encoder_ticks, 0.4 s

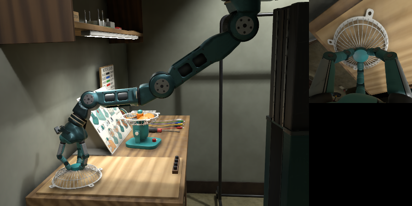R joints -1 49 37 21 -51 148, 684 41 69, 0 1 -100, -90 -43 0, 35, tips 0 -26 152, 23 13 152, -21 12 152. Torso joints 772. Base. Camera 383 1102 495, 1 -98 -19, -100 0 -3
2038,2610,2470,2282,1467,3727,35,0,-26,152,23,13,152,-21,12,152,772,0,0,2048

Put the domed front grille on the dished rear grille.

2077,2531,2783,2235,1248,3819,20,0,-12,147,9,3,145,-7,2,145,772,0,0,2048
